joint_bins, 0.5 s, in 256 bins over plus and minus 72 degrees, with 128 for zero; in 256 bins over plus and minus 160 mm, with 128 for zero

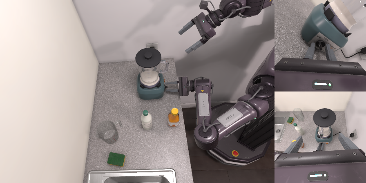R joints 161 -8 -113 75 -30 35 -17, 458 257 392, 51 55 -66, 74 -68 0, 110. L joints 66 73 -83 136 -48 -89 2, 497 308 43, 85 44 -30, 53 -61 59, 31. Torso joints 537. Camera 183 831 977, 40 -35 -85, -76 -64 -10

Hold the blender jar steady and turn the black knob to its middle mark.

120 126 132 128 121 120 123 204 128 128 128 128 128 128 129 73 128
